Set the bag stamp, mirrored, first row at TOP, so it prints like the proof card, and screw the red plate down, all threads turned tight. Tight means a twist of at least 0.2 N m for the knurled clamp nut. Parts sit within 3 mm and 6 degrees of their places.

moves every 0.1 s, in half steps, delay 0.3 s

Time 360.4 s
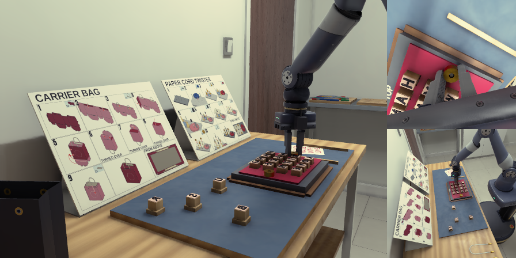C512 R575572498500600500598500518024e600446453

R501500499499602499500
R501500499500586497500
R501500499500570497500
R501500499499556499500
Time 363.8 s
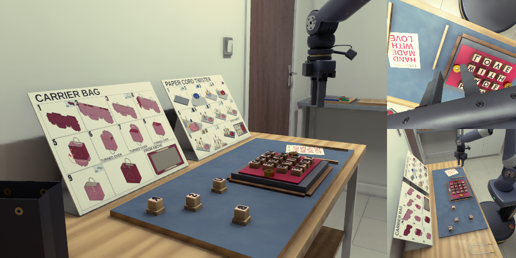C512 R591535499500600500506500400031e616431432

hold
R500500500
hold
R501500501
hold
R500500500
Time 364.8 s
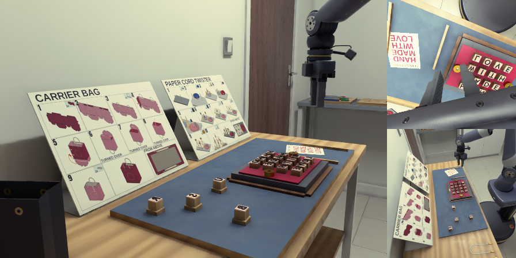C512 R591535499500600500506500400031e616431432

hold
hold
hold
hold
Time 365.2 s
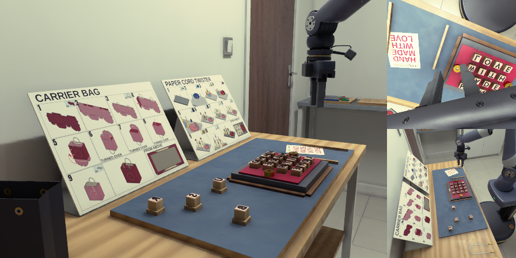C512 R591535499500600500506500400031e616431432

hold
hold
hold
hold
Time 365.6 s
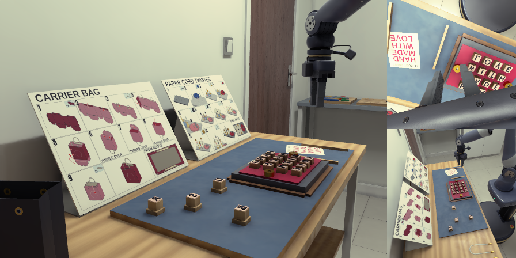C512 R591535499500600500506500400031e616431432

done
